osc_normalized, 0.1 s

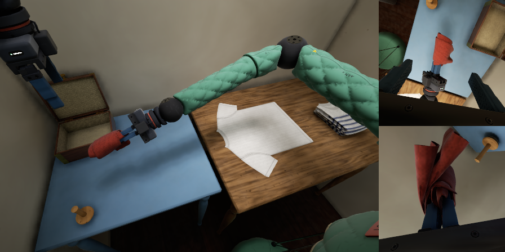R 781 280 1054, 20 95 -23, -66 -5 -75, 5. L 795 344 1287, 0 -1 -100, 98 -21 0, 95. Base. Camera 357 311 1522, 51 -42 -75, -64 -77 0

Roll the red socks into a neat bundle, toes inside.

[-0.001, -0.005, -0.001, -0.017, -0.069, 0.011, 1.00, 0.000, 0.000, 0.000, 0.000, 0.000, 0.000, -0.73, 0.000, 0.000, 0.000]
